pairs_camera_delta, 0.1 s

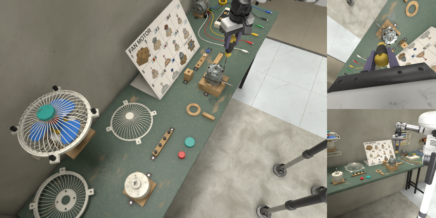R 273 -264 874, 6 49 87, -93 35 -13, 31. Base. Camera 913, -6 -50 -87

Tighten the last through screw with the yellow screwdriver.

position x=+1 y=+0 z=+3 rotation rx=+2.5 ry=+16.2 rz=+28.7 grip=-10 | base forward=+0 left=+0 turn_left=+0.0
